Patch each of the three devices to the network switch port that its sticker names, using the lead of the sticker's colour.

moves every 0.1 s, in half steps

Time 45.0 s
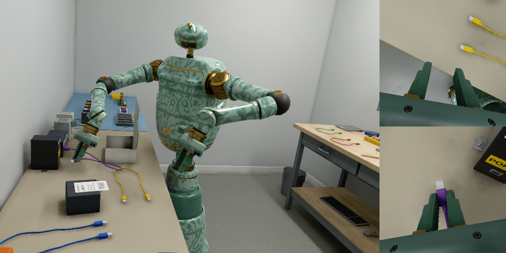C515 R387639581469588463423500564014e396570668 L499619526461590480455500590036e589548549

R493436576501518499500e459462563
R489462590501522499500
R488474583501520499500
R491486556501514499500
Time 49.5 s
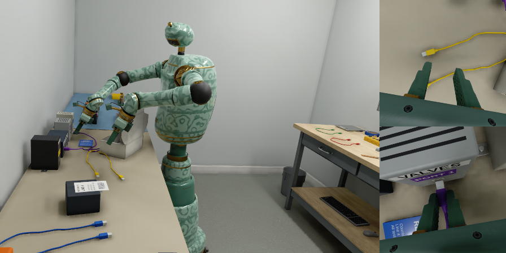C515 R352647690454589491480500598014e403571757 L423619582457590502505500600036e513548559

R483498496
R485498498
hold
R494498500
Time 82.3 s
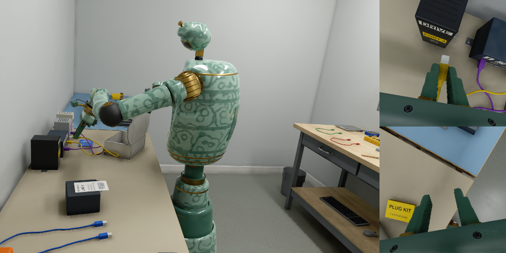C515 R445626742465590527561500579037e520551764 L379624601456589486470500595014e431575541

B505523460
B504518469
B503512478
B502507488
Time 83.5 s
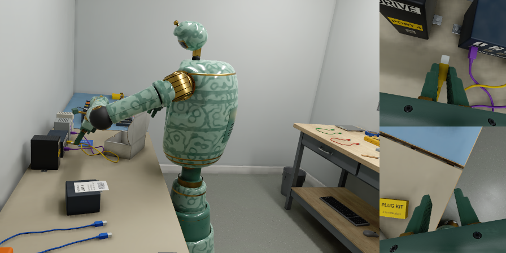C515 R452626742467590530568500574037e531551756 L378635610455589490479500598014e421581546

L515544514500502500500
L509524508
L504508502
hold
hold
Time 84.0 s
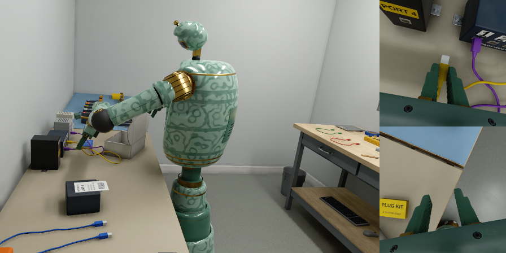C515 R452626742467590530568500574037e531551756 L380641612455589491480500598014e423584547

L500504476
L500508452
L500510436
L498512432499500499500
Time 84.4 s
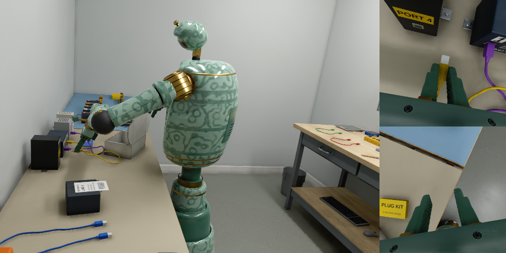C515 R452626742467590530568500574037e531551756 L380643604455589491480500598014e424584540

L495514435
L494514442
L483518456
L473520473e500494492
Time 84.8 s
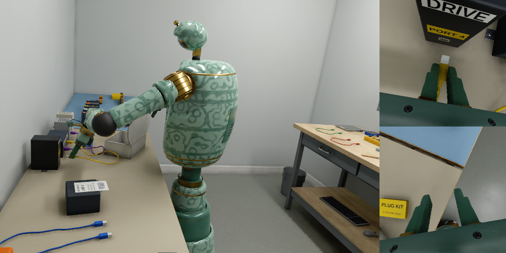C515 R452626742467590530568500574037e531551756 L378646592456589490480501598014e428582531

L472516487499500501500
L475504493
L480500496
L483498496
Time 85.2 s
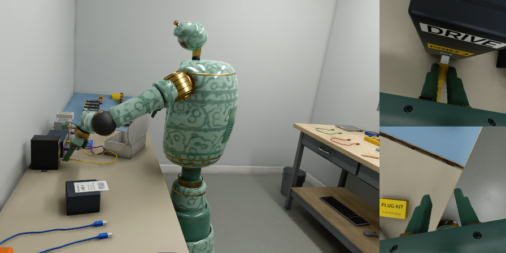C515 R452626742467590530568500574037e531551756 L372648590455589489480502598014e427582532

L483498496
L483498496
hold
hold
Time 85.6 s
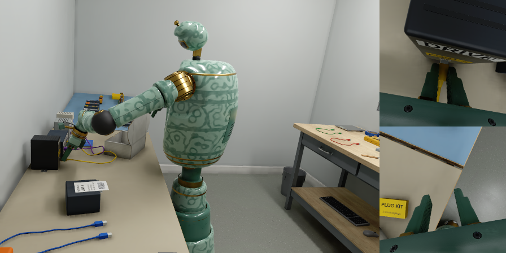C515 R452625742467590530568500574037e531551756 L370648590456589490480502598014e426582533

hold
L486498496
L479500495
L473500494500500506500
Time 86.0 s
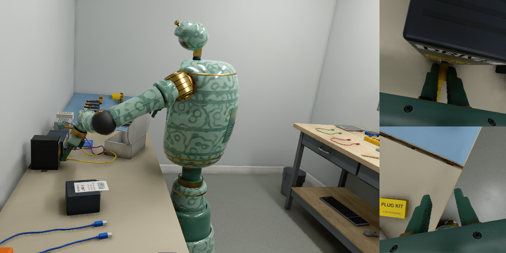C515 R453625742467590530568500574037e531551756 L370648590457590490480502598014e426581533

L469500493
L471500494
hold
hold
hold
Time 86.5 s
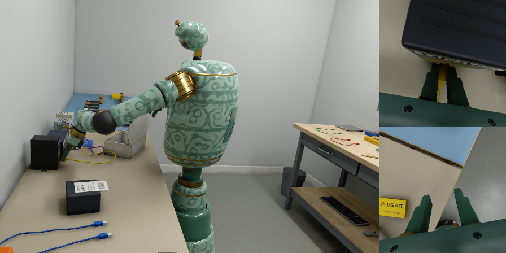C515 R453625742467590530568500574037e531551756 L369648589456589490480502598014e426582533

L490500498
L503500500500500503500
L504500502
L505498503
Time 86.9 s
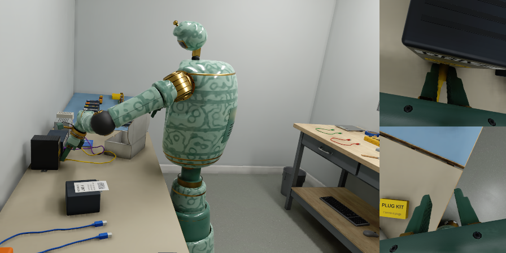C515 R452626742468590530568500574037e531551756 L369648589455589489480502598014e426582533

L504498502
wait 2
L501498501
L501498501501500499512
hold
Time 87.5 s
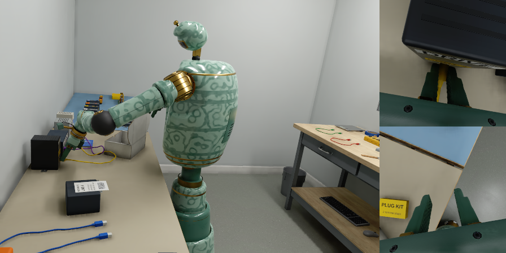C515 R452626742467590530568500574037e531551756 L369648589455589489480502598014e426582533

L500498500
L499500499
L501496499
L515470502
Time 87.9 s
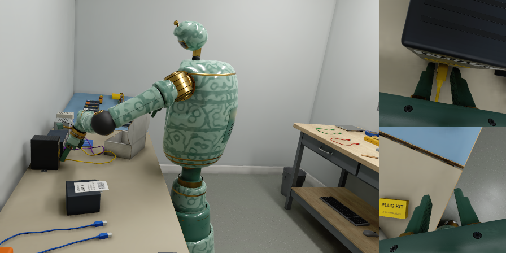C515 R452626742467590530568500574037e531551756 L369648589456589490480501598026e426582533

L530442503499504501500
L539426495499518501503
L539424484500530500505
L530434476500536500500
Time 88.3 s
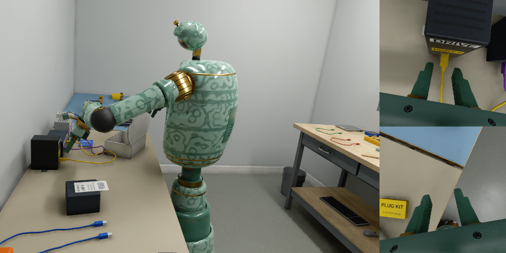C515 R452626742467590530568500574037e531551756 L375636589454589493488501599031e428576525

L521450473499538499500
L520462471499540499500
L519466470500540500504
L519472464500540500500
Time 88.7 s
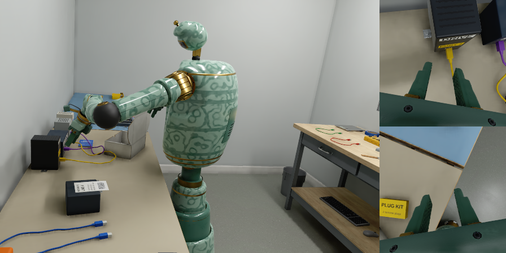C515 R452626742467590530568500574037e531551756 L379626583455589507519501598035e434569513

L521478460500540500500
L522482459500540500500
L524486457500538500500
L525488453500538500500
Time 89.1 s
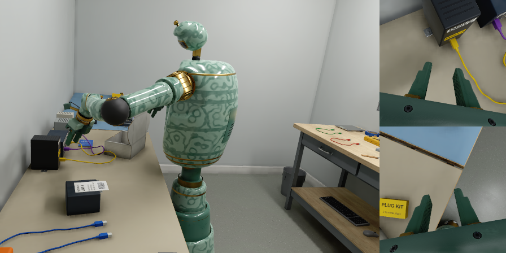C515 R452626742467590530568500574037e531551756 L384622574459589520546501589035e443561502

L526490451500540500500
L529494448500540500500
L530496447499540501500
L529498445497540500500
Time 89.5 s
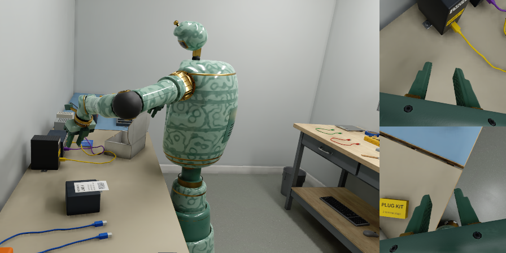C515 R452626742467590530568500574037e531551756 L389620563466589530569501572035e454553493

L530500444499540499500
L529500442500540500500
L529500442499540501500
L532500442499540501500
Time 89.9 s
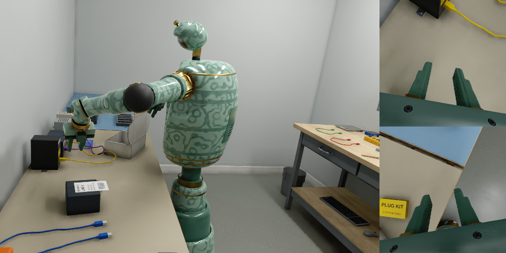C515 R452626742467590530568500574037e531551756 L395620551477589538587501550035e462546489

L532500442499540501500
L530502441499540501500
L530502441499540499500
L532500442499540499500
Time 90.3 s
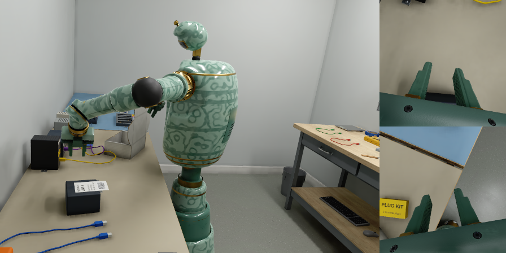C515 R452626742467590530568500574037e531551756 L401620541487590542596502527035e468541488

L532500442499540501500
L532500442499540501500
L530500441499540499500e513502497
L532502440499540499500
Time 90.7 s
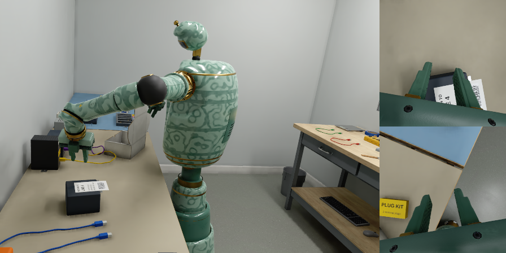C515 R452626742467590530568500574037e531551756 L407620528499590544600501499035e471540487

L531502438499540501500
L532502440499540501500
L532502440497540500500
L532504440499538499500
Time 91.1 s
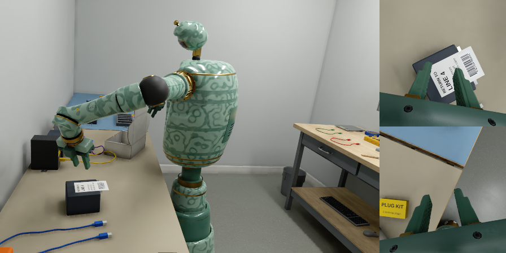C515 R452626742467590530568500574037e531551756 L413620515512590542596501470035e472540487

L529508439499538499500
L529512439497540500500
L530518441497540500500
L530524441499538501500
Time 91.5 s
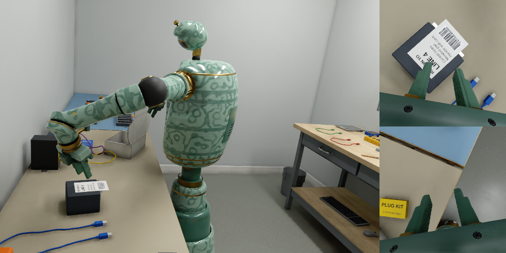C515 R452626742467590530568500574037e531551756 L420623501525590536581500442035e471540487

L528528441499538501500
L528534441499540501500
L528540441497540500500
L527548444497538500500
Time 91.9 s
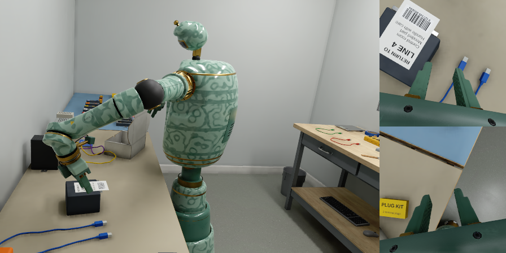C515 R452626742467590530568500574037e531551756 L425628490533590529565501424035e468543487

L526550445499538501500
L521546454499532501500
L516536464499524501500
L508520482499514501500
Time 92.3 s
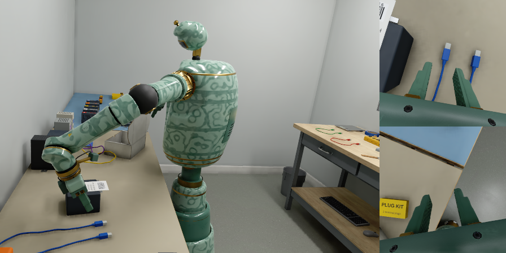C515 R452626742467590530568500574037e531551756 L430639479539590519543501410035e464547489

L502506493
hold
hold
hold
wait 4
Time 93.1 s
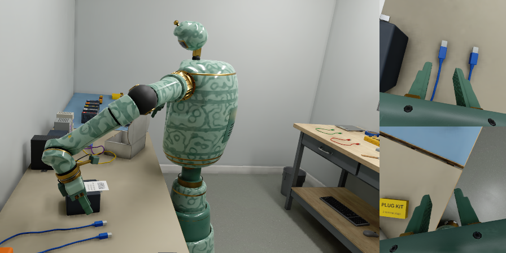C515 R452626742467590530568500574037e531551756 L430640478539590518540500408035e464548489

L512524508500498500500
L527548516500496500500
L532558517500496500500
L527552516
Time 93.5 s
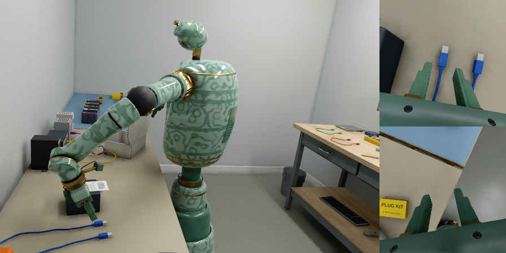C515 R452626742467590530568500574037e531551756 L435648480539590518542500409035e463549489

L522542513500498500500
L516532509
L508518503
hold
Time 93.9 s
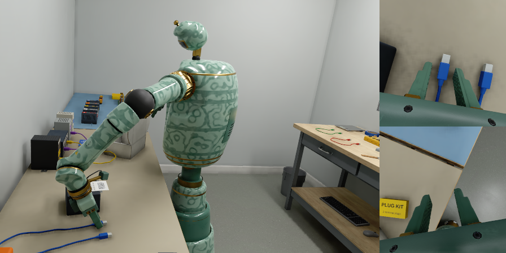C515 R452626742467590530568500574037e531551756 L438655482539590519543500410035e462551490

hold
hold
L500500500500500500465
hold
hold
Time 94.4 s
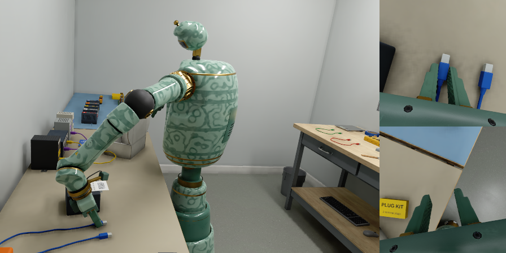C515 R452626742467590530568500574037e531551756 L438655482539590519543500410016e462551490

hold
L499482499
L495454497
L487424498500496500500
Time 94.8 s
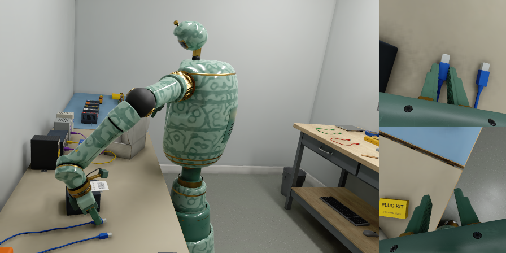C515 R452626742468590530568500574037e531551756 L438651482539590519543500410014e464549489

L480408504500490500500
L471414512500480500500
L460438522501470499500
L456462529501464499500
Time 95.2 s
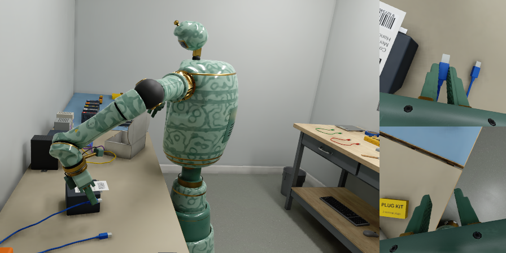C515 R452626742467590530568500574037e531551756 L432635484536591523555500416014e469542487

L453476531501462499500
L456480531500460500500
L456482531500460500500
L451484533501462501500
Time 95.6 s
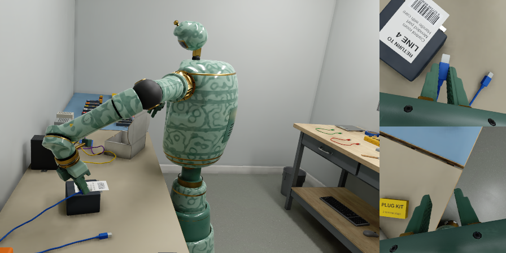C515 R452626742467590530568500574037e531551756 L422630491528591532576499435014e467543488

L447486534501462501500
L446488535500462500500
L444490536500462500500
L440494540500462500500
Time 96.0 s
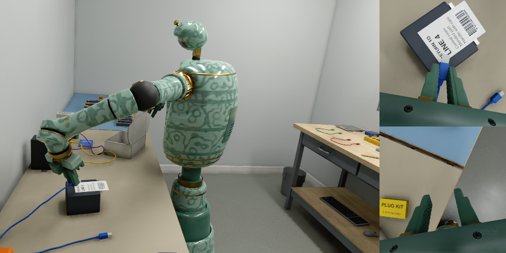C515 R452626742467590530568500574037e531551756 L411628498518591538591500458014e465545488

L434496543500462500500
L429498544500462500500
L426500547501462501500
L430500551501462501500
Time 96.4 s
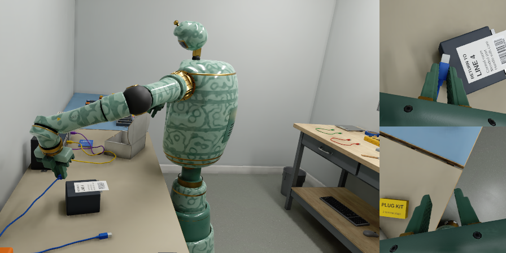C515 R452626742467590530568500574037e531551756 L397628508507591541599500484014e459549491

L437500556500460500500
L447500561500460500500
L455500564500462500500
L468502569501462501500
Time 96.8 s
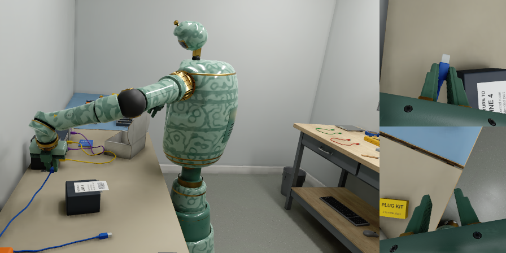C515 R452626742467590530568500574037e531551756 L385629520495591541599499512014e455552493

L477500574501462501500
L488500580501462499500
L497500583501462499500
L502502587500462500500
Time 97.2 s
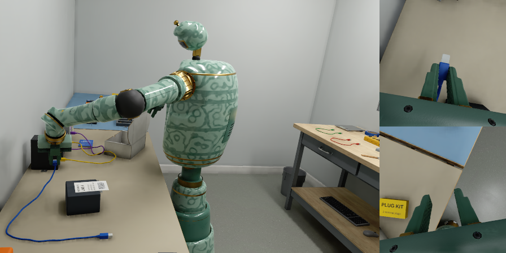C515 R452626742467590530568500574037e531551756 L382629537484591538592500539014e454553493

L505502587500462500500
L503502588501460499500e480506510
L503502588501460499500
L503500588501462499500
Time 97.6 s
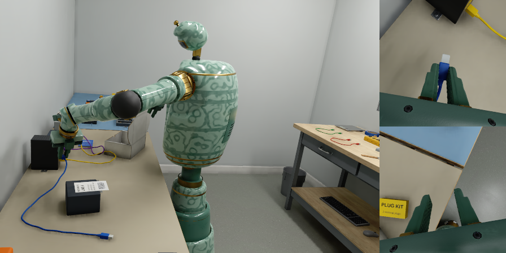C515 R452626742468590530568500574037e531551756 L383630555474591532578500563014e451554495

L508502587501462499500
L505502587501460499500
L505502587500460500500
L503502588500460500500
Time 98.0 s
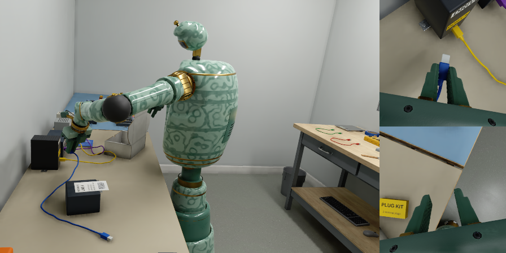C515 R452625742467590530568500574037e531551756 L384630571467591525561500580014e442560502

L506502588501460499500
L505502590501462499500
L502504589500462500500
L497508591500460500500
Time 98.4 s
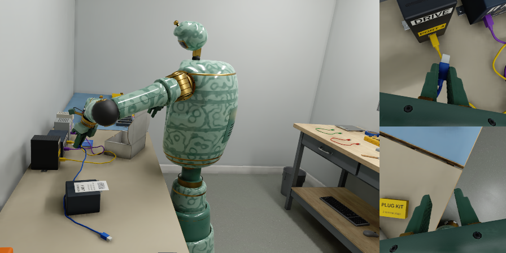C515 R452626742468590530568500574037e531551756 L385631590461591515537500593014e430568517

L495512593501460499500e443528604
L487516597501460499500
L477522598500462500500
L472526597500462500500
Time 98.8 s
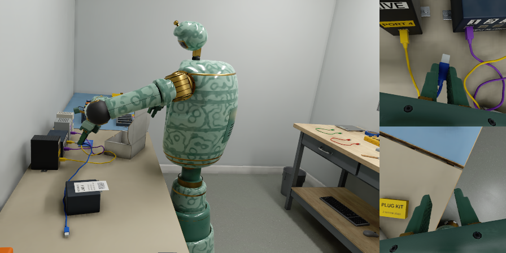C515 R452626742468590530568500574037e531551756 L382635612459591502506500600014e420574541

L467528596501464499500
L471526585503468500500
L479520567501476501500
L486512542501484501500
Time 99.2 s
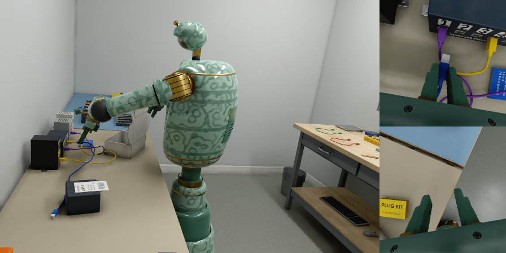C515 R452626742468590530568500574037e531551756 L377640630459591493483501599014e418578565

L493506517
hold
hold
hold
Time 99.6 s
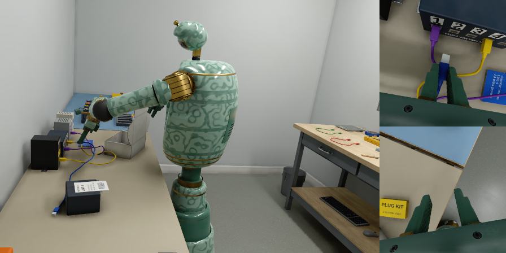C515 R452626742467590530568500574037e531551756 L376641632459591492480500598014e418579568

hold
L488506519
L474514537499498499500
L463520546
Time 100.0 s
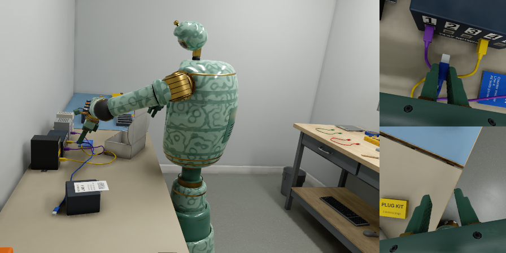C515 R452625742468590530568500574037e531551756 L374642636460591491480501598014e419579573

L462520542
L462522523500500500500
L463520506
L468514497
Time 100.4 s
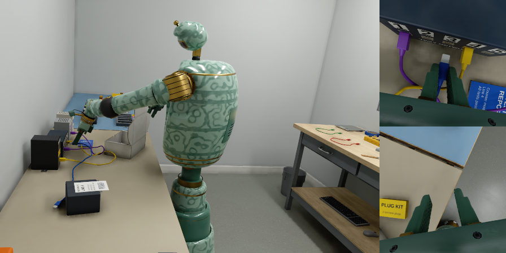C515 R452626742467590530568500574037e531551756 L367647641461591490479502598014e422579585

L475506496
L480500496
L483498496
L483498496
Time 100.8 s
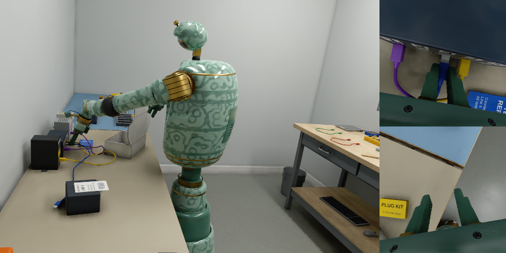C515 R452626742467590530568500574037e531551756 L362648641461592491480501598014e422578588

L478498493500500503500
hold
hold
hold
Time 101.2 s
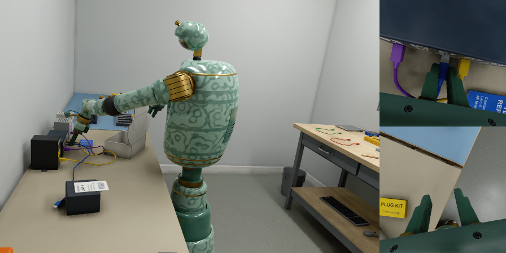C515 R453625742467590530568500574037e531551756 L362648641462592491480502598014e423578589

L492498494
L502498496
L503500497
L502500496
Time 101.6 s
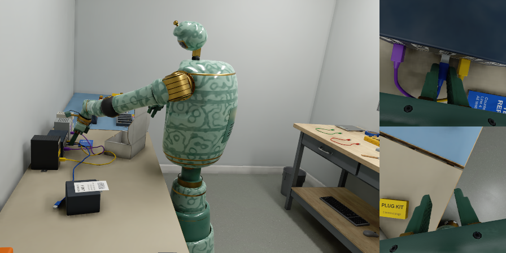C515 R452626742468590530568500574037e530551756 L362648641460591491480501598014e422578587

L496498496
L489500497
L483498496
L480498496
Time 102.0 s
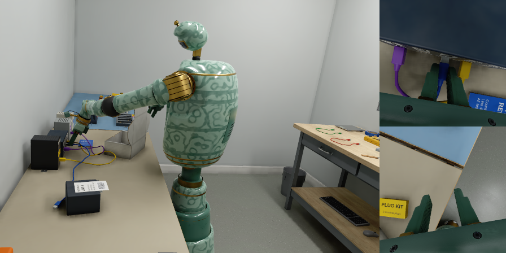C515 R452626742467590530568500574037e531551756 L361648640461591490480501598014e422578588

L487498498
hold
hold
hold
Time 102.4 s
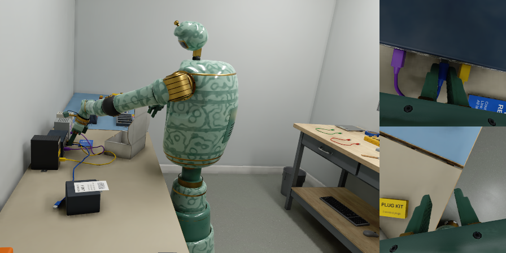C515 R452625742467590530568500574037e531551756 L360648640461592490479502598014e423578589

L485498498
L478498496
L473500494500500506500
L471500494500500508500
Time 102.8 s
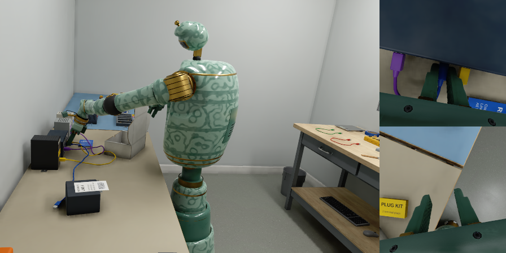C515 R453625742467590530568500574037e531551756 L359648640461592490479502598014e423577591

L475500496
hold
L475500496
hold
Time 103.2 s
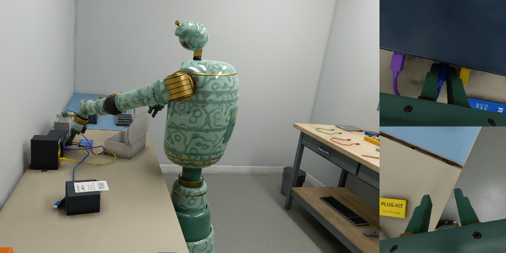C515 R453625742467590530568500574037e531551756 L359648640461592490479502598014e424577592

L478500496
L492500500501500504500
L504498502
L505498503501502501500
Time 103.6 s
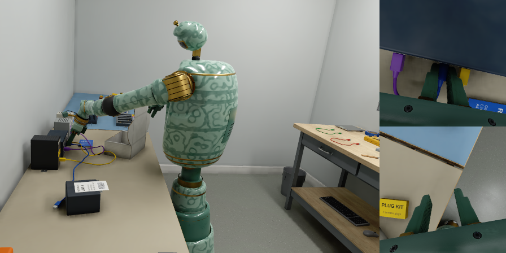C515 R452626742467590530568500574037e531551756 L359648640460591490479502598014e423578589

L505498503
hold
L505498503500500500500
hold
L505498503
hold
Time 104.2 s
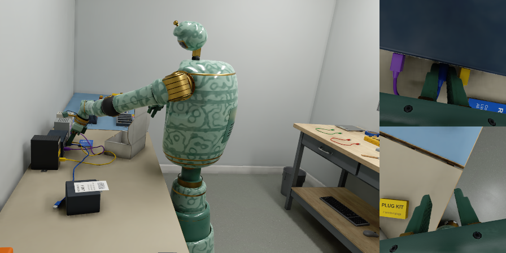C515 R452626742468590530568500574037e531551756 L359648639460591490480501598014e423578589

L503498503
L501498501501500499512
hold
L501498501
